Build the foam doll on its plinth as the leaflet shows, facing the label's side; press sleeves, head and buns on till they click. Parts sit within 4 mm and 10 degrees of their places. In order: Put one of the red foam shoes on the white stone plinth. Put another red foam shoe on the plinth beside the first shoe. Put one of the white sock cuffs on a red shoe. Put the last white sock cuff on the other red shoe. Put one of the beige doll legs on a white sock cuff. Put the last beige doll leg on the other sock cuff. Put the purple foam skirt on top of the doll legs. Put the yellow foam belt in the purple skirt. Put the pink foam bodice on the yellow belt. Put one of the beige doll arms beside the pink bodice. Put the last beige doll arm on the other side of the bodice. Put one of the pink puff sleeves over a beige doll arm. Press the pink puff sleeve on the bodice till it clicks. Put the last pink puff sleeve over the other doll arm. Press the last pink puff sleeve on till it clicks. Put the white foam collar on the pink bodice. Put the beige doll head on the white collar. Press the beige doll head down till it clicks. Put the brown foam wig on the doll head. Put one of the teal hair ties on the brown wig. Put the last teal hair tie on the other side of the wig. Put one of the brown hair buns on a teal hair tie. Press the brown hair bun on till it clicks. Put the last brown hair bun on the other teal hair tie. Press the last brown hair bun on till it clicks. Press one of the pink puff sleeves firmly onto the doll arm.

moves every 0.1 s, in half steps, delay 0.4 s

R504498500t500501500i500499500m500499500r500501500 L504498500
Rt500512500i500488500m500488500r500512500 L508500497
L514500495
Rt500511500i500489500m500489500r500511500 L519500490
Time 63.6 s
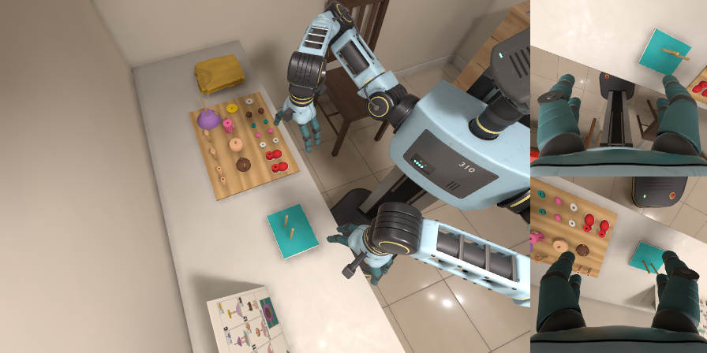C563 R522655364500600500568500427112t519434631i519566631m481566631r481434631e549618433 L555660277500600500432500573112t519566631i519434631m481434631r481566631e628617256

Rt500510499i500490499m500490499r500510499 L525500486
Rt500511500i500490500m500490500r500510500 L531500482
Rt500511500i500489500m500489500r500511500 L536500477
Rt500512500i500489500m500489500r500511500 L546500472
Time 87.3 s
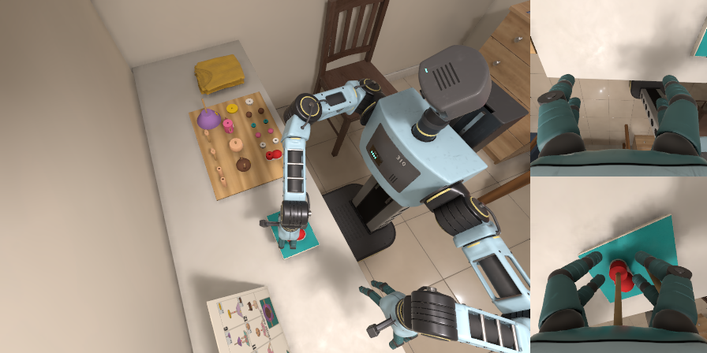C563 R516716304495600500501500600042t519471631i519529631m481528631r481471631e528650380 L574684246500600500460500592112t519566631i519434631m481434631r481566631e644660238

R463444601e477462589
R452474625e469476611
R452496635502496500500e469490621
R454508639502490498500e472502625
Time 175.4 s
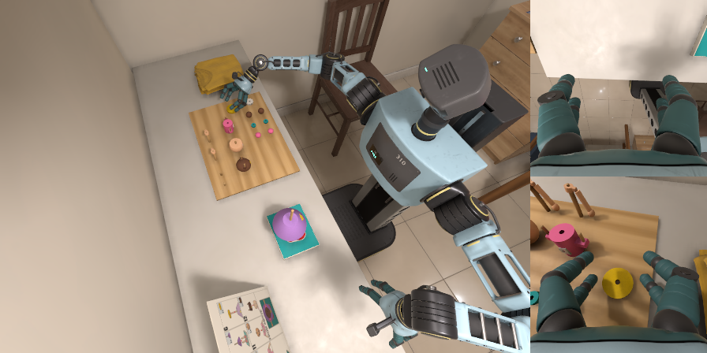C563 R456724457434557451440501580065t519460631i519540631m481540631r481460631e568691477 L574684246500600500460500592112t519566631i519434631m481434631r481566631e643660238

R502496496
hold
hold
hold
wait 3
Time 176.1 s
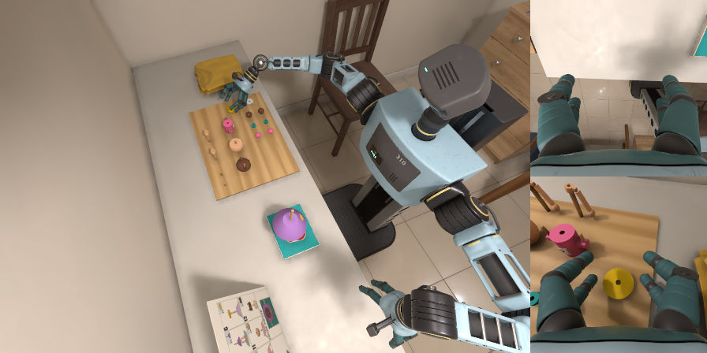C563 R456723456435557451440501580065t519460631i519540631m481540631r481460631e568691477 L574684246500600500460500592112t519566631i519434631m481434631r481566631e643660238

R504510498
R504522498502500502500
R504528498
R504526500
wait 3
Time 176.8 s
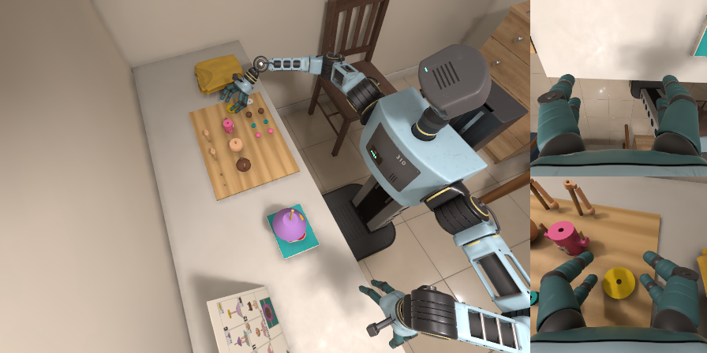C563 R456726456434557451440500580065t519460631i519540631m481540631r481460631e568692477 L574684246500600500460500592112t519566631i519434631m481434631r481566631e643660238

R502500500t500505500i500495500m500495500r500505500
hold
Rt500505500i500495500m500495500
Rt500505500i500495500m500495500r500505500
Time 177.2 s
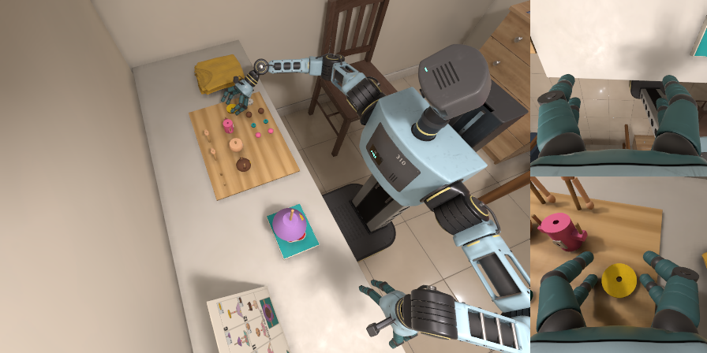C563 R456728456434557451440499580064t519460631i519540631m481540631r481460631e569692477 L574684246500600500460500592112t519566631i519434631m481434631r481566631e643660238

Rt500504500i500495500m500496500r500505500
Rr500505500
Rt500501500i500499500m500499500r500501500
Rt500504499i500494499m500494499r500506499
Rt500506499i500491499m500490499r500509499
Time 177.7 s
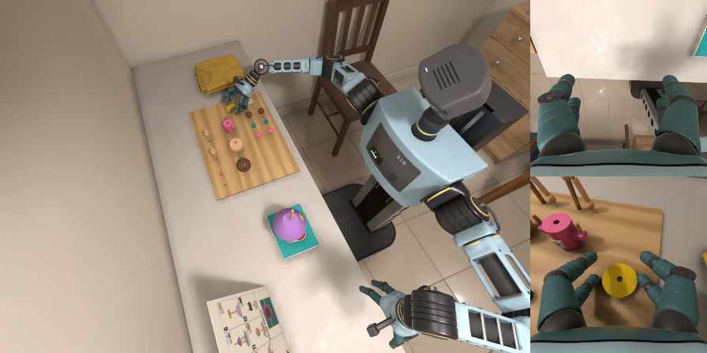C563 R456728456434557451440500580051t519467631i519534631m481534631r481464631e569692477 L574684246500600500460500592112t519566631i519434631m481434631r481566631e643660238

Rt500506499m500490498r500510499
Rt500498500i500503500m500502500r500503500
Rt500496501
hold
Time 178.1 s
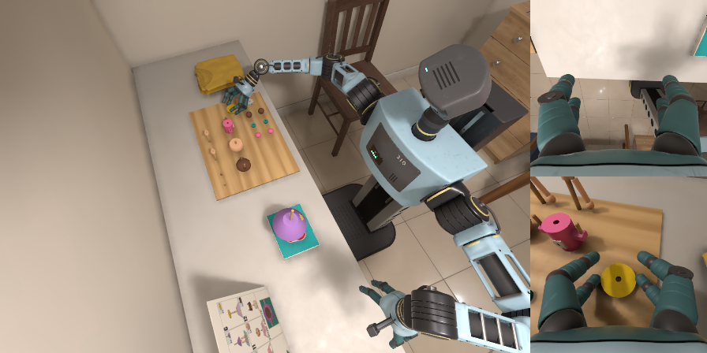C563 R456728456434557451440500580042t519471630i519529631m481530631r481466631e569692477 L574684246500600500460500592112t519566631i519434631m481434631r481566631e643660238

Rm500502501r500503501
Rm500500501
hold
Rm500499500r500504500
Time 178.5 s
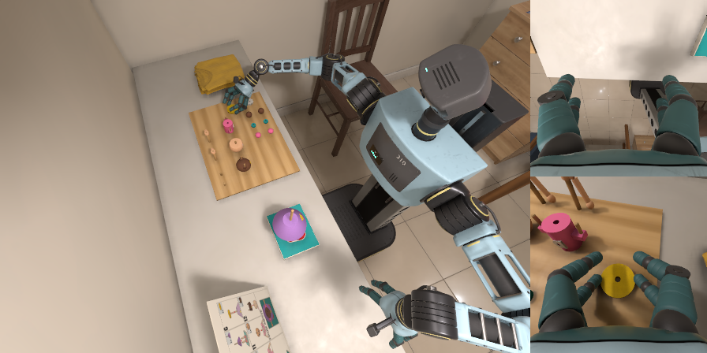C563 R456728456434557451440500580044t519470631i519530631m481531631r481467631e569692477 L574684246500600500460500592112t519566631i519434631m481434631r481566631e643660238

R500490500
R500472500m500499499e498500500
R500442500e498494502
R502408498m500498499e498486504
R506388486
R515380462500498500500r500502499
